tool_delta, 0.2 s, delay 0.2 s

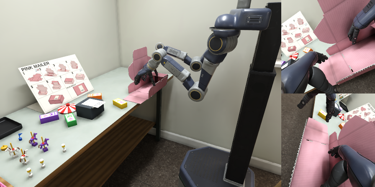R 67 462 1345, 7 99 7, -84 10 -53, 96, tips 12 -19 120, 21 103 125, 4 102 125, -13 103 122, -27 100 104. L 27 432 1143, 8 99 12, 89 -1 -46, 96, tips 15 12 123, 21 -106 124, 4 -106 126, -12 -107 122, -28 -103 103. Base. Camera 1324, -1 41 91, 100 2 0

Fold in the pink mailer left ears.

R496504499492500500496t503511505i500497500m500499500r500499500l499500501 L507494499499499505500t500499501i500500500m500501500r500500500l500499499 B500499500
